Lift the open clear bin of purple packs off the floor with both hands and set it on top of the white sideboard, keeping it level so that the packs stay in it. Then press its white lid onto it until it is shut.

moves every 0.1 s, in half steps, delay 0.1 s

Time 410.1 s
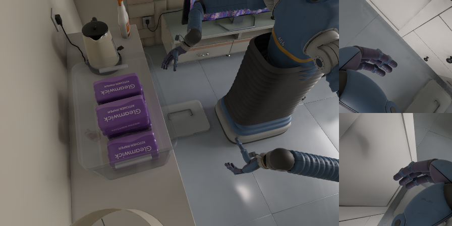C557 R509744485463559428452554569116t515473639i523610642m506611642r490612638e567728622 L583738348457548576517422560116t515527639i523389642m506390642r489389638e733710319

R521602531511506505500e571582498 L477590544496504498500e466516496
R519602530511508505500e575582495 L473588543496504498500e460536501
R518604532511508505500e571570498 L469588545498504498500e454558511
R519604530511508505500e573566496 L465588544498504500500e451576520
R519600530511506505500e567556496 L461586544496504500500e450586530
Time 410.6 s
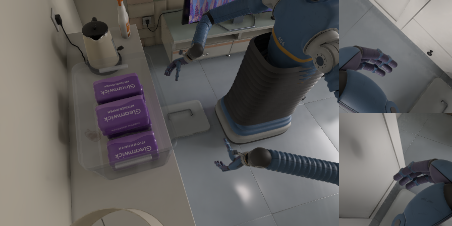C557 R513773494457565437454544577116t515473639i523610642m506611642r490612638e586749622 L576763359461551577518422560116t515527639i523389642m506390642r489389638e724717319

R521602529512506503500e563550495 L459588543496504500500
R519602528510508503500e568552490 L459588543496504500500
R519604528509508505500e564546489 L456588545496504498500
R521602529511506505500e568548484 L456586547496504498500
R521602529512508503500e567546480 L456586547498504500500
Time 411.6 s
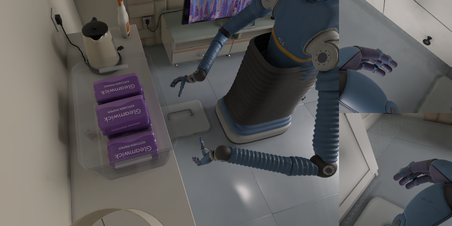C557 R523830510445573458461522589116t515473639i523610642m506611642r490612638e622773616 L553812383469555578522425562116t515527639i523389642m506390642r489389638e698756341

R523604529511508505500e559534463 L474586547496502500500
R519600528509506505500e559534457 L477588544496502500500
R519604524510506503500e558536450 L481592540496502500500
R518606522508506503500e557536440 L488592537
R512606518506504503500e548532437 L491590529498500500500
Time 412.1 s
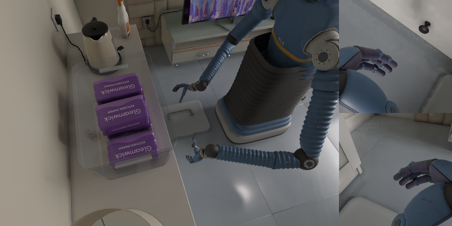C557 R528858519440574469466512593116t515473639i523610642m506611642r490612638e638783606 L547837396472557577524426563116t515527639i523389642m506390642r489389638e688768354

R512606516506502503500e542530430 L495594524
R509598511504502502500e526526435 L498590518498500500500
R507586507502502502500e524524432 L501578512
R502564504e515518443 L499556506498500500500
R504542500500502500500 L502536504
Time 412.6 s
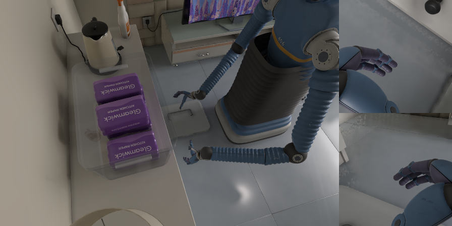C557 R530886523438574473467507594116t515473639i523610642m506611642r490612638e648790590 L545862401473557577524426563116t515527639i523389642m506390642r489389638e682775365

R500518500 L502518502
R500506502 L502506502498500500500
hold
R500496500
hold
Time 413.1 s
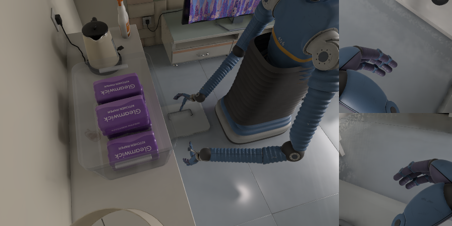C557 R530892523438574474468507594116t515473639i523610642m506611642r490612638e649791585 L545868402473558577524427564116t515527639i523389642m506390642r489389638e681776367

hold
R500498500 L500496500
R498500498 L498498498
L496498498
hold
hold
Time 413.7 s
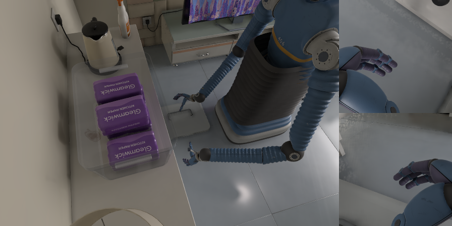C557 R530893522438574474468507594116t515473639i523610642m506611642r490612638e649791584 L545868402473558577524427564116t515527639i523389642m506390642r489389638e681776367

hold
R504508500
R508518501
R510530501
R508538503e499506472
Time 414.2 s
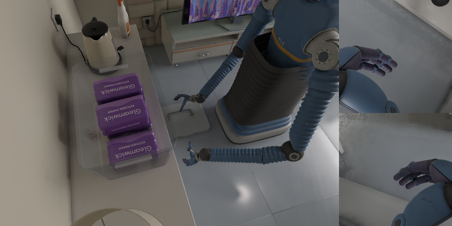C557 R531896523438574473468507594116t515473639i523610642m506611642r490612638e649792584 L545868402473558577524427564116t515527639i523389642m506390642r489389638e680776367

R504536500e504508466
R502526500e506506468
Re502504480
R500500502
hold
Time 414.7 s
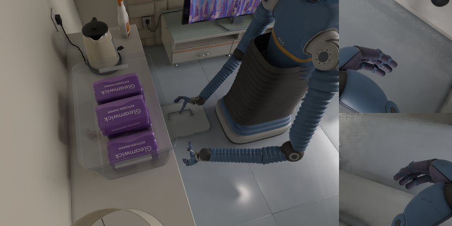C557 R532903523438574473468507594116t515473639i523610642m506611642r490612638e650793577 L545868402473558577524427564116t515527639i523389642m506390642r489389638e680776367

hold
hold
R500502500
R500506500e481498504
R500508498e475496507
R498506502e477496505
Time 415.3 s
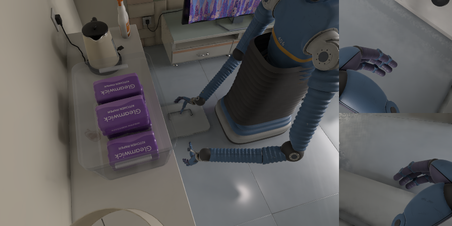C557 R532904523438574474468507594116t515473639i523610642m506611642r490612638e648793577 L545868402473558577524427564116t515527639i523389642m506390642r489389638e680776367

R500506500500498500500e486498498
R500506500e491500495
R502508498e486500496
R500496500e500500498
hold
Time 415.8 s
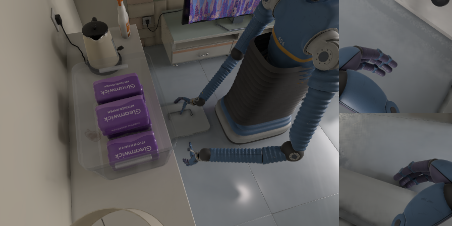C557 R532906523438574474467506594116t515473639i523610642m506611642r491612637e645792578 L545868402473558577524427564116t515527639i523389642m506390642r489389638e680776367

Rr498499500
Rr499499500
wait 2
Rt500503501i500497500m500496500r500496500
Rt500506502i500493500m500493500r500493500
Rt500509502i500490500m500490500r500490500
R500496500t500510501i500489500m500490500r500489500
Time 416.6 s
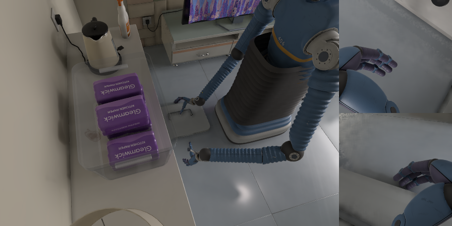C557 R532905523438574473467507594113t515477640i523605642m506606642r490607637e646792578 L545868402473558577524427564116t515527639i523389642m506390642r489389638e680776367

Ri500489500m500489500r500489500
Rt500505501i500495500m500495500r500495500
Rt499503503i500497500m500501500r500501500
Rt500507504i500499500m501500500r500499500
Rt500516502i499493500m500496500r500498500
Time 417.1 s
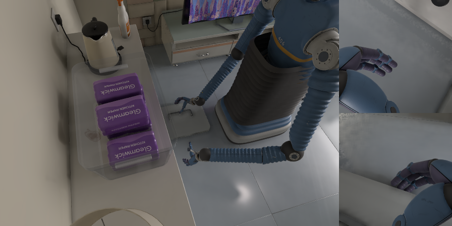C557 R532905523438574473467507594095t515486642i523594642m506597642r490597637e646792578 L545868402473558577524427564116t515527639i523389642m506390642r489389638e680776367

Rt501527501i499487499m500491499r500496500
Rt500529500i499486499m500490499r500495500
R500496500t500529501i499486499m500489499
Rt500531501i499484499r500494500
R502494498500500500500t500532501m500489499
hold
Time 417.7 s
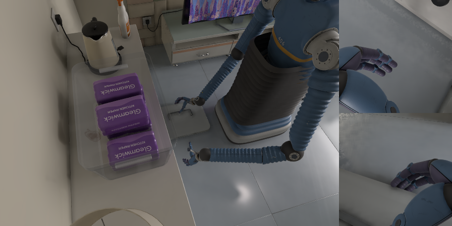C557 R532905523438574473467507594089t515490643i522591642m506597642r489598637e646792578 L545868402473558577524427564116t515527639i523389642m506390642r489389638e680776367

Rt501532501
hold
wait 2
R500496496500498500500
R500494486500492500500
R500494470500486498500
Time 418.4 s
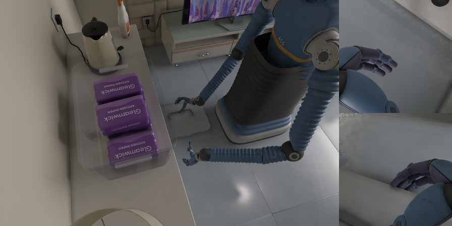C557 R532905522438574473467507594089t515491643i522592642m506597642r489598637e646792578 L545868402473558577524427564116t515527639i523389642m506390642r489389638e680776367

R500496450500478496500
R500496430500470496500
R498494415500466496500e471498491
R495494409501464494500e461498487
R493496409501462494500e460498483
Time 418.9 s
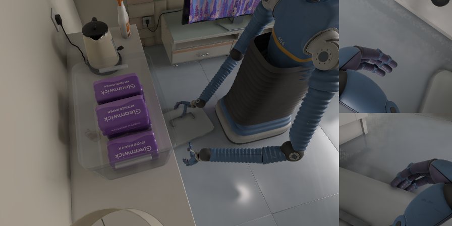C557 R532905506447576462448507585089t515491643i522592642m506597642r489598637e642792577 L545868402473558577524427564116t515527639i523389642m506390642r489389638e680776367

R490496412500460496500e458496481
R487496418502460496500e452494482
R483494425503462494500
R479496435503462494500
R476494443500460496500
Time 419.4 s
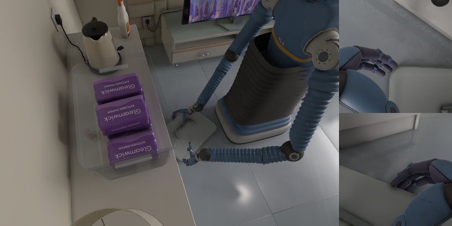C557 R530905482466579449422507562089t515491643i523592642m506597642r489598637e631791572 L545868402473558577524427564116t515527639i523389642m506390642r489389638e680776367

R478494451500460496500
R479494459502462496500e432480494
R479496469502462496500e428476498
R480496478502460496500e425472501
R483496488502464496500e427472506
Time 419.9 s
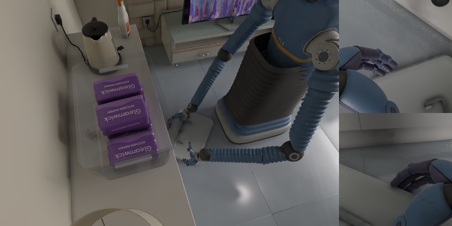C557 R526905469488581442405508531089t514491643i523592642m506597642r489598637e615787569 L545868401473558577524427564116t515527639i523389642m506390642r489389638e680776367

R487496494502468496500
R492496501502474496500
R496496504502482498500
R498496504500490498500
hold
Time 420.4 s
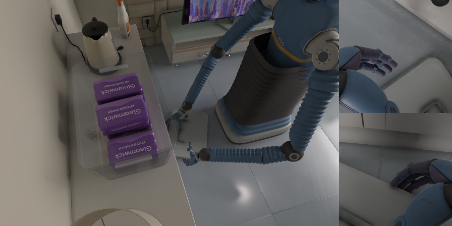C557 R523905467503582444401508506089t514491643i523592642m506597642r490597637e602781571 L545868402473558577524427564116t515527639i523389642m506390642r489389638e681776367

R500496500500498496500
R500496500t504532501i499483499m500488499r500494500
hold
hold
R502498500500500500500t502516502i499491500m500494500r500497500
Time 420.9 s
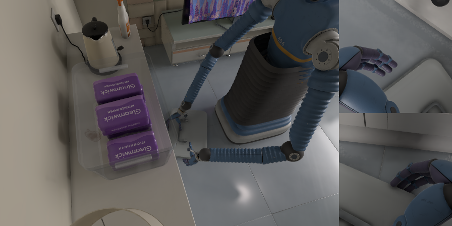C557 R523905467505582444401509504089t514491643i523592642m506597642r490597637e600780571 L545868402473558577524427564116t515527639i523389642m506390642r489389638e681776367

Rt499500500i499500500m500500501r500501500
Rt499499500i500501500m500501500
Rr500501500
Rt500500501i500502500m500501500r500501500
Ri500503500m500501500r500502500
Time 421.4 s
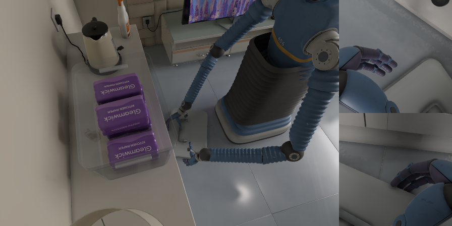C557 R523905467505582444400509504092t514488643i523592642m505599642r490599637e600780571 L545868402473558577524427564116t515527639i523389642m506390642r489389638e681776367

Rt500498500i500507500m500505500r500505500
Rt501490497i500516500m500509500r500509500
Rt501487496i499518499m500510500r500510500
Ri500516499r500508500
Rt501494498i500505500
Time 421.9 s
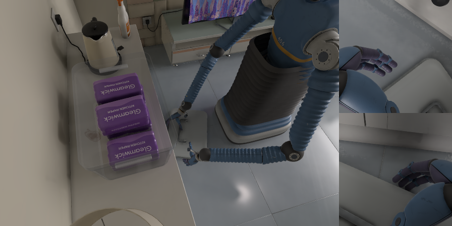C557 R524905468505582444401509504112t514480641i523607642m505608642r490608637e600780571 L545868402473558577524427564116t515527639i523389642m506390642r489389638e681776367

Rt501497499i500500501
hold
Ri500498500
R500494500t500499500
R500492500
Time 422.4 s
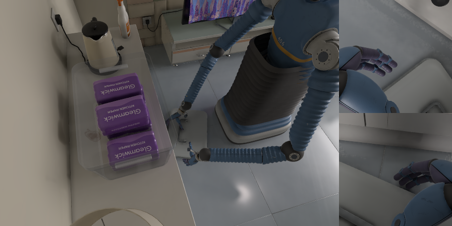C557 R524905467505582444401509504116t515474639i523611642m505611642r490612637e600780571 L545868402473558577524427564116t515527639i523389642m506390642r489389638e681776367

R500484502498502500500 L502500502
R500472502498504498500 L502502504
R503462506496508498500 L502504504
R507452513495512495500e501490544 L504506504
R518454522491518493500e514494552 L503510506500498500500
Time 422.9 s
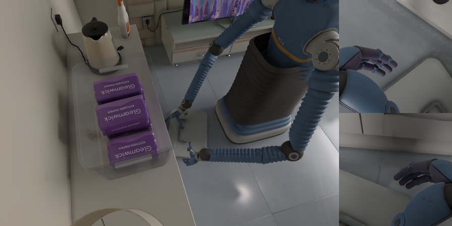C557 R524897469504581442401512510116t515473639i523611642m505611642r490612637e600778579 L545870402473558577524427564116t515527639i523389642m506390642r489389638e680777368

R520460533487524490500e530502554 L503510506
R529472542485528488500e548510552 L505510507
R531476546485530488500e559512549 L505510505
R531476548485532490500e563512546 L502508504
R535478548485532490500e564510542 L503510506
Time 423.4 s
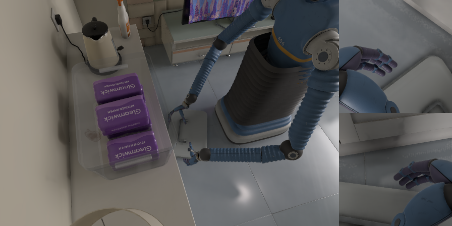C557 R530890478496574433407523530116t515473639i523611642m505611642r490612637e609779592 L546873403473558577523427564116t515527639i523389642m506390642r489389638e681778370

R535480548485532488500 L503510508500498500500
R533478548485532488500 L503508506
R533482548485532488500 L503510506
R533484546485532488500 L504510504
R533488546485532488500e562506523 L504508504
